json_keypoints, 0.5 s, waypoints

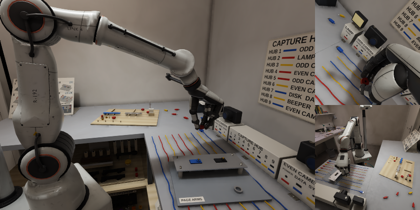R 571 -227 115, -1 1 -100, 92 -39 -1, 15, tips 21 47 176, 34 84 178, 9 84 178, -14 61 80, -31 59 73. Base. Camera -17 -500 380, 71 65 -27, 67 -74 0
{"arm": {"points": [571.9, -227.5, 234.6, 554.9, -219.7, 114.7, 587.6, -233.6, 114.5], "thumb": [21.5, 47.2, 176.1], "index": [33.6, 83.5, 178.1], "middle": [9.2, 84.4, 177.6], "ring": [-14.2, 61.4, 79.6], "little": [-31.0, 59.2, 72.6]}, "base": [0.0, 0.0, 0.000]}

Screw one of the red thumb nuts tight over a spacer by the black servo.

{"arm": {"points": [507.4, -380.9, 230.4, 496.4, -375.7, 110.6, 515.0, -385.2, 110.3], "thumb": [22.4, 57.5, 173.2], "index": [32.5, 78.4, 176.6], "middle": [9.0, 79.4, 175.6], "ring": [-14.4, 61.9, 79.3], "little": [-30.4, 59.0, 73.2]}}
